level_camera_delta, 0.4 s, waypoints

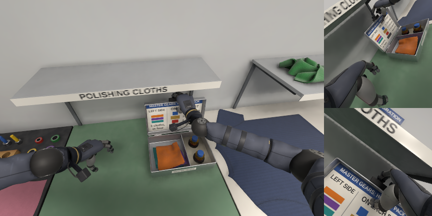R 71 471 543, -22 67 71, -19 -74 64, 45, tips 15 17 124, 24 77 125, 6 77 125, -10 40 66, -22 39 60. L -242 549 281, 5 100 8, -43 9 -90, 70, tips 15 -4 124, 24 -90 125, 6 -89 125, -10 -41 66, -21 -39 60. Head 0 43. Camera 722, 0 68 73, 100 0 0

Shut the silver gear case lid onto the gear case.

R500494495499500499490t500507499i500498500m500495500r500500501l500500500 L500500500500500500501t500501500m500499500r500500500l500500500
